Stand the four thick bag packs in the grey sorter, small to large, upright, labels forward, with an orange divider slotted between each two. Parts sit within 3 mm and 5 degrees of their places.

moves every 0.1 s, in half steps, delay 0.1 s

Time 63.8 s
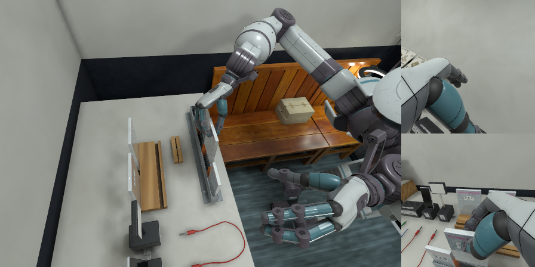C554 R521648362510581442402500482008t521542653i530570655m506571654e599617499 L543599288410536524538541583119t521514652i530370654m506370654e654595197

R502528496
R500544500
R500554502e498514502
R500556502
R500548500
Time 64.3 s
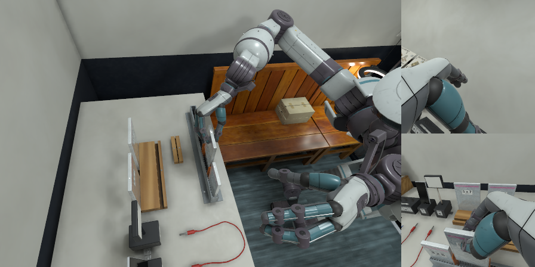C554 R521659362510581442401500484008t522542653i530570655m505570654e598620499 L543599288410536524538541583119t521514652i530370654m506370654e654595197

R500532500
hold
hold
hold
R502498500498498500500
R500502500496494500500
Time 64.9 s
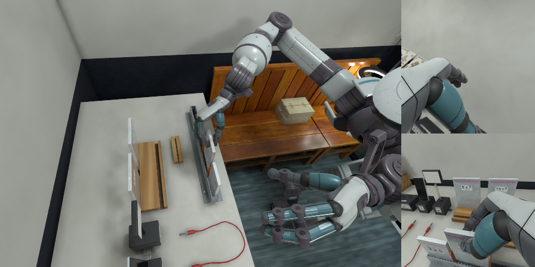C554 R521663362510581442401500484008t522542653i530570655m505570654e598622499 L543599288410536524538541583119t521514652i530370654m506370654e654595197

R500514500
R500526500
R500540500
R500550500e498518504
R500552500e496516500
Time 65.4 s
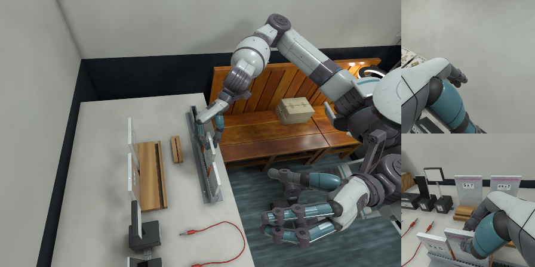C554 R521669362511580441402500481008t522542653i530570655m505570654e598626500 L543599288410536524538541583119t521514652i530370654m506370654e654595197

R500546500e498512502
R500528502
hold
R500498500
hold
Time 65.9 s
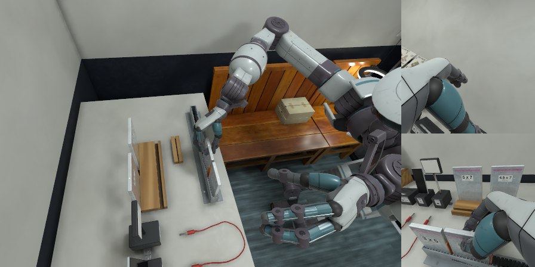C554 R521677362511580441402500481008t522542653i530570655m505570654e597627500 L543599288410536524538541583119t521514652i530370654m506370654e654596197

hold
R498504500t501508498i500494498m500497499
R498506502498500502500t499500500i500499500m500499500
R502504502t500499500i500501500m500501500
hold
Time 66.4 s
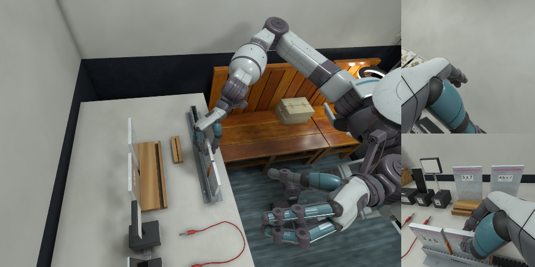C554 R521677362511580441402499481010t522540654i530570655m505571654e598628500 L543599288410536524538541583119t521514652i530370654m506370654e654596197

R504498500t500500499i500501500m500502500
Rt500499500i500501500
Rt501496500i500506500m500505500
Rt500493500i500510499m500508500
Rt500495500i500508500
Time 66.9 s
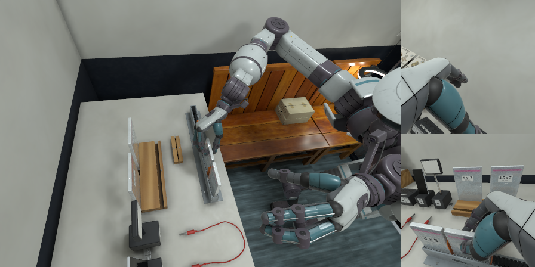C554 R521677362510580441402499481017t522538653i530574655m505575654e598628500 L543599288410536524538541583119t521514652i530370654m506370654e654596197

Rt500499500
Rt500501500
hold
hold
hold
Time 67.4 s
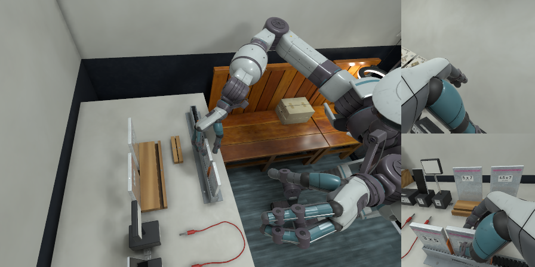C554 R521677362510580441402499481025t522535653i530581655m505581654e598628500 L543599288410536524538541583119t521514652i530370654m506370654e654596197

hold
R500498500
R500482500
R500464500
R500450500
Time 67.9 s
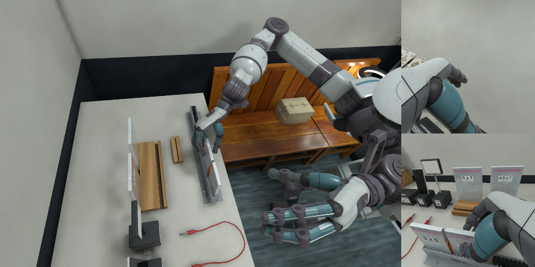C554 R521675362510580441402499481025t522535653i530581655m505581654e598627500 L543599288410536524538541583119t521514652i530370654m506370654e654596197

R500446500e504472496
R500454500e504476498
R500464500
R500482500
hold
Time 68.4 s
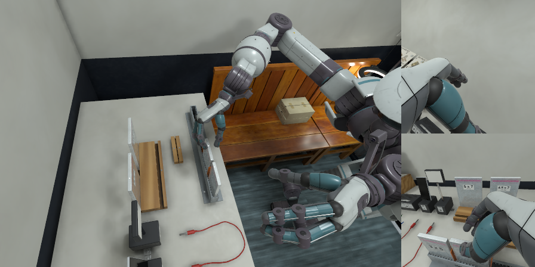C554 R521664362510580441402499481025t522535653i530581655m505581654e599623500 L543599288410536524538541583119t521514652i530370654m506370654e654595197

hold
hold
R480488504t500497500i500503500m501503500
R456474507t500494500i500506500m501506500
R431456509
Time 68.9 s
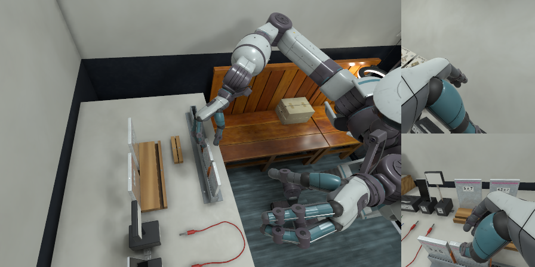C554 R517661363510580441402499481030t521533653i530583655m506583654e598623499 L543599288410536524538541583119t521514652i530370654m506370654e654595197

R413450511m500504500e471480469
R399450513502500500500e464480462
R393458513e457488456
R389472514504500502500e453498453
R385484514504500502500e450498447
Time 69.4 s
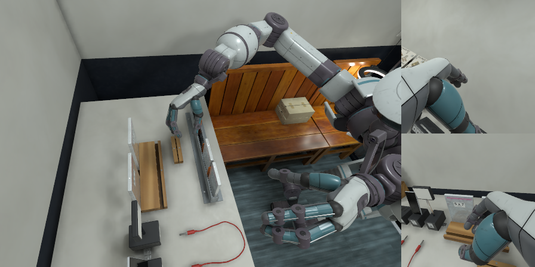C554 R493650366511581442402499480037t521529653i530587655m506587654e588620489 L543599288410536524538541583119t521514652i530370654m506370654e654595197

R385500514504500502500e448504443
R383502514504500502500
R383504514504502504500
R383506514504502504500e448514431
R387506514506502503500e448508423
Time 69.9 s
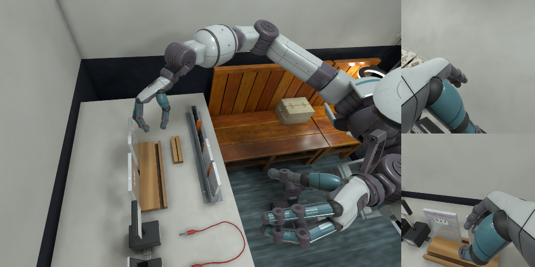C554 R464651369511583445402500480037t521529653i530587655m506587654e575623473 L543599288410536524538541583119t521514652i530370654m506370654e654595197

R395504513e450510423
R418504509504502502500e459508432
R442504506
R470502503
hold
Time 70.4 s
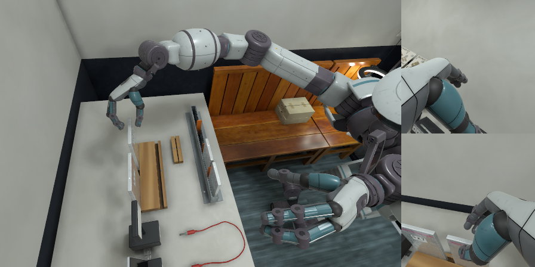C554 R445651371511584447402500480037t521529653i530587655m506587654e566625458 L543599288410536524538541583119t521514652i530370654m506370654e654596197

R500500502502500502500
hold
hold
hold
hold
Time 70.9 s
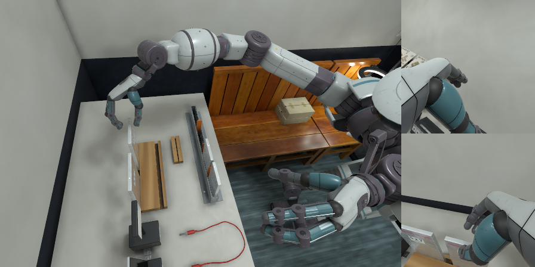C554 R445651371510585448402500480037t521529653i530587655m506587654e566625458 L543599288410536524538541583119t521514652i530370654m506370654e655596197

R500516500t500503500i500497500m500498500
R502534500498502500500t500506500i500494500m500495500
R502550500
R502550500t500505500i500494500m500495500
R502544498t500504500i500494500m500495500
R500536498t500504500i500494500m500495500e500512504
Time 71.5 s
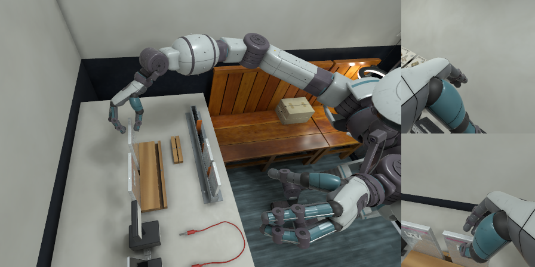C554 R446661371510584447402499481025t522535653i530580655m506581654e566630460 L543599288410536524538541583119t521514652i530370654m506370654e654596197

R500520500t500504500i500494500m500495500
Rt500504500i500494500m500495500
Rt500504500i500494500m500495500
Rt499504500i500493500m500495500
Rt499500500i500498499m500495500
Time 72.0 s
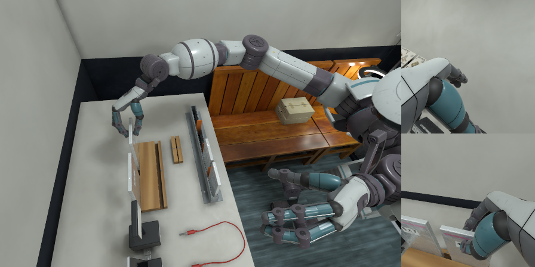C554 R446664371510584447402499481012t522541653i530571655m506574655e566631461 L543599288410536524538541583119t521514652i530370654m506370654e655596197

Rm500495500
Rm500495500
Rt501509498i499493499m500499499
Rt501516496i499489498m500498498
Rt502521494i499487496m500497497
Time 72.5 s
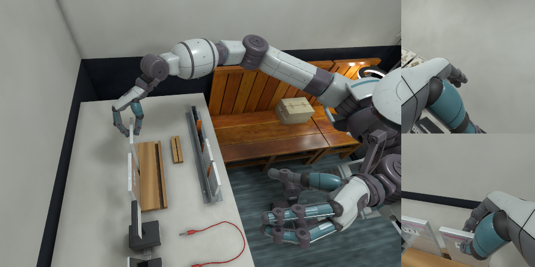C554 R446664371510584447402499481009t521540654i530569655m506570655e566631461 L543599288410536524538541583119t521514652i530370654m506370654e654596197

Rm500495497
R500488500i500487495
R500468500
R506438501
R519416504e511454507
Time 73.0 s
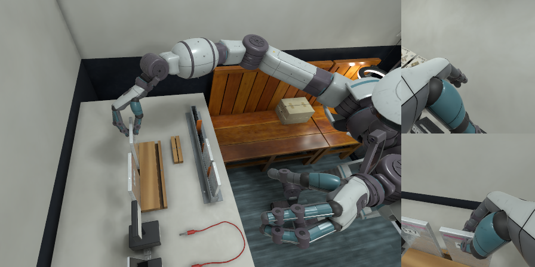C554 R445661371510584447402499481008t521541654i530568655m506570654e566629460 L543599288410536524538541583119t521514652i530370654m506370654e654596197

R544414513
R573434524
R594456536
R603466539e566480592
R605464537e569476585
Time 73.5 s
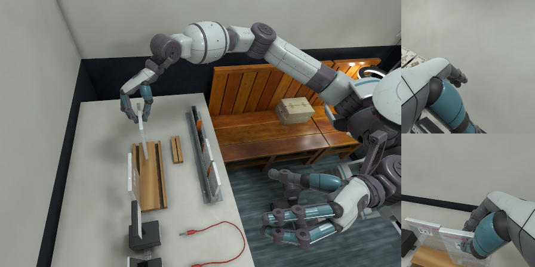C554 R461645377509584447402499481008t521541654i530568655m506570654e577620476 L543599288410536524539541583119t521514652i530370654m506370654e655596197

R606464533
R606466533
R604466535e570492569
R604470535e571492565
R608474533e571498561
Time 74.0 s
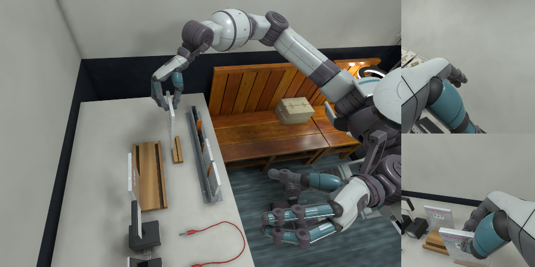C554 R487637385509584447402498481008t521541654i530568655m506570654e595617495 L543599288410536524539541583119t521514652i530370654m506370654e655595197

R608484529e571508559
R605492525e564520554
R588496519e551532545
R566500515502498498500
R539502508
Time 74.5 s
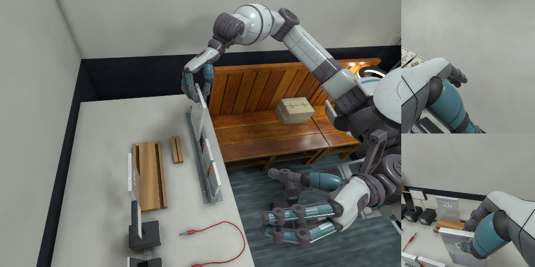C554 R512634392509584447402498481008t521541654i530568655m506570654e610621507 L543599288410536524538541583119t521514652i530370654m506370654e655596197

R516500502i499486494m500495498
R504500500
hold
hold
R500500498500504498500
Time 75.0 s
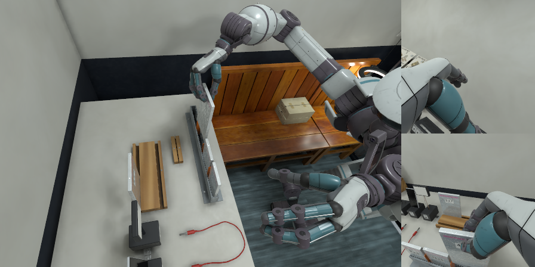C554 R515634393510585448402499481008t521541654i530568655m505571654e611622508 L543599288410536524538541583119t521514652i530370654m506370654e654595197

R498502496500508496500
R497504494499510494500
R498506496501508494500
R500514498
R500526500
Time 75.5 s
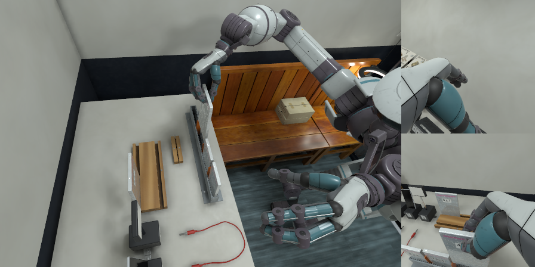C554 R515636392510584447401503486008t521541654i530568655m505571654e610621508 L543599288410536524538541583119t521514652i530370654m506370654e654595197

R500542500500502500500
R500554500e507514507
R502556500e507516507
R500548500e507518509
R500530500e505510506
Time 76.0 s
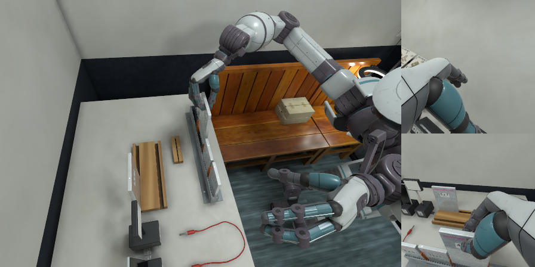C554 R514647392510584447401503487008t521541654i530568655m505571654e611625509 L543599288410536524538541583119t521514652i530370654m506370654e654596197

hold
hold
hold
hold
R500500500
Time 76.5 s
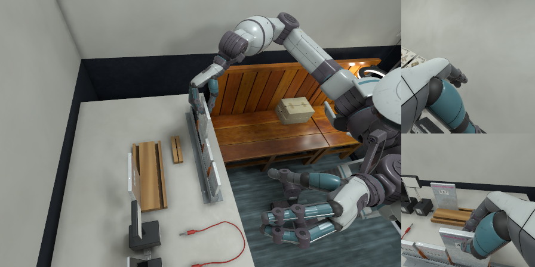C554 R514650392509584447401503487008t521541654i530568655m505571654e611625509 L543599288410536524538541583119t521514652i530370654m506370654e655596197

R500504500500498500500
R500514500
R500526502t504519494m501495498
R500540502
R500548500
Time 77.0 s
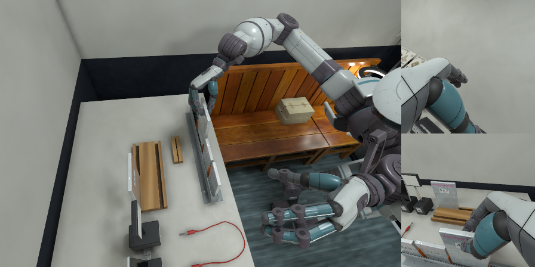C554 R514654392510584447401503486008t521541654i530568655m506571654e611628510 L543599288410536524538541583119t521514652i530370654m506370654e654596197

R502552500
R502544500
R502528500e504504504
hold
hold
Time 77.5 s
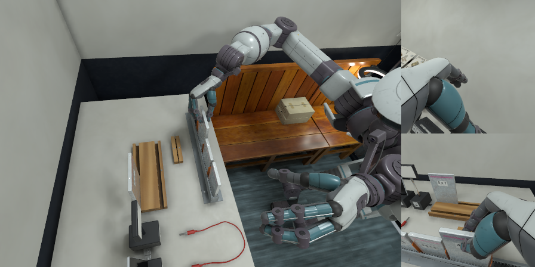C554 R514664392510584447401503486008t521541653i530568655m506571655e612630510 L543599288410536524538541583119t521514652i530370654m506370654e654596197

hold
hold
R498504502500500502500t502509497i499492497m500498499
R500506502t501500500i500499500m500499500
R502504502500502502500t500499500i500501500m500501500
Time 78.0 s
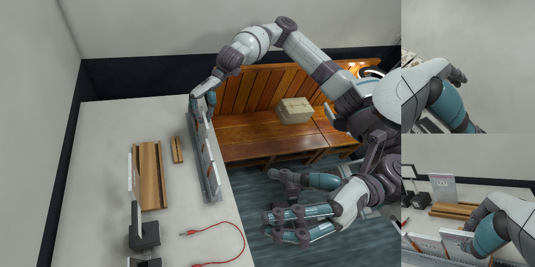C554 R514664392509585447401502486009t521541653i530568655m506571655e612631511 L543599288410536524538541583119t521514652i530370654m506370654e654596197

R506498501
Rt500500499i500501500m500502500
Rt500499500i500501500
Rt500496500i500505500m500505500
Rt500493500i500512499m500508500
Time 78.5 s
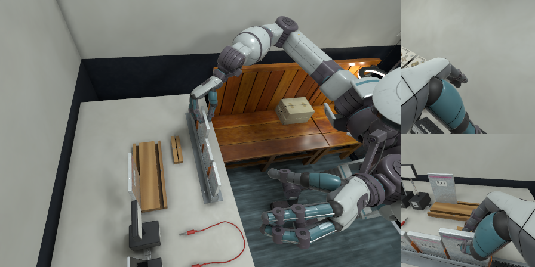C554 R515664392508585447401502487013t521538653i530570655m506573655e612631511 L543599288410536524538541583119t521514652i530370654m506370654e654596197

Rt500495500i500510500
Rt501499500
hold
hold
Rt500501500
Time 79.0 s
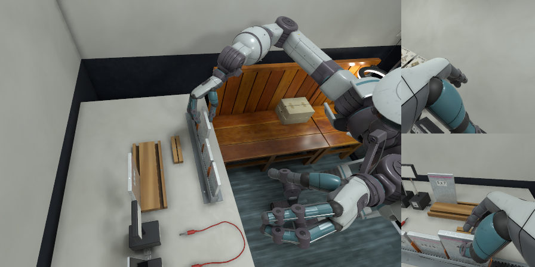C554 R515664392508585447401502487026t521534654i530581655m506581655e612631511 L543599288410536524538541583119t521514652i530370654m506370654e654596197

Rt500501500
hold
R500498500
R500482500
R500464500
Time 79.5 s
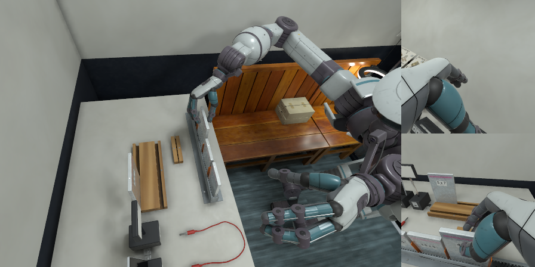C554 R515664392508585447401502487025t522535654i530581655m506581655e612630511 L543599288410536524538541583119t521514652i530370654m506370654e654596197

R500450500
R500448500
R500452500e500478496
R500462500
R500478500
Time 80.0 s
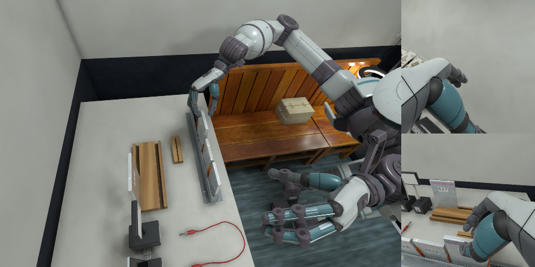C554 R515653392508585447401502487025t522535654i530581655m506581655e612626510 L543599288410536524538541583119t521514652i530370654m506370654e654595197

hold
hold
R484502484t500499500m500501500
R466502465498498500500t500496500i500504500m500504500
R444502444t500494500i500506500m500506500
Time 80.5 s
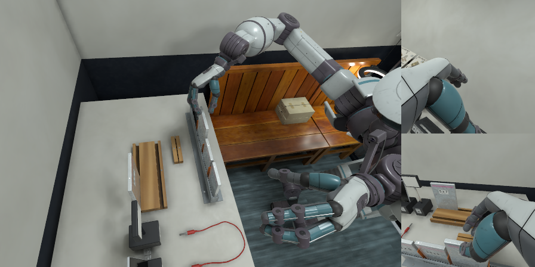C554 R514651390508584447401502487026t522535654i530581655m506581655e608625508 L543599288410536524538541583119t521514652i530370654m506370654e654595197

R430502431500498500500
R421500422500498502500e421478434
R421500420498498502500e422482430
R419500422498498502500e424486426
R419502422498498502500e425492421
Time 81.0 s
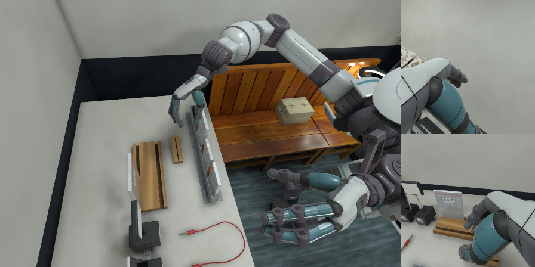C554 R496651372510584447401502484037t521529654i530587655m506587655e589622491 L543599288410536524538541583119t521514652i530370654m506370654e654595197

R419502420e431494421
R419502420498500502500e433500417
R419500418498498504500e434498410
R419500420
R419500420498498504500
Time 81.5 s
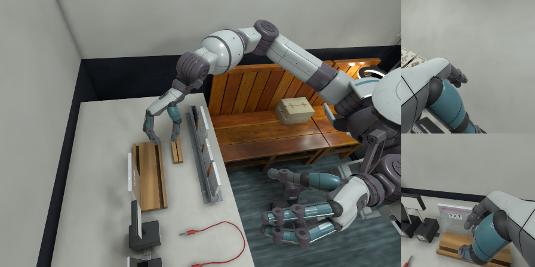C554 R476651352511584446402501482037t521529654i530587655m506587655e572621469 L543599288410536524538541583119t521514652i530370654m506370654e654595197

R419504422
R422502424498500502500e451508401
R428500429498500502500e460506404
R444500444e469504419
R460500462498500504500
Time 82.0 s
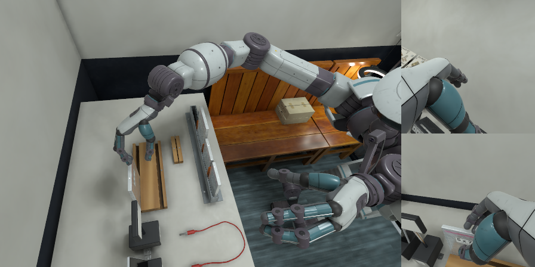C554 R458652333512583445402501480037t521529654i530587655m506587655e561624444 L543599288410536524538541583119t521514652i530370654m506370654e654596197

R478498482
hold
hold
hold
hold
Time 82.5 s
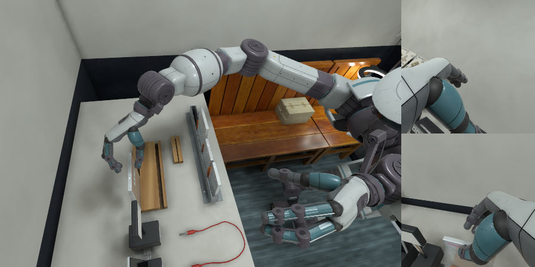C554 R454652330510583445402499480037t521529654i530587655m506587655e559624441 L543599288410536524538541583119t521514652i530370654m506370654e654596197

R502516500t500506500i500494500m500496500
R502534500500502500500t500508500i500493500m500494500
R502548502i500493500
R502550500t500506499i500493499m500494499
R502546500t500505500i500493500m500494500e501514508
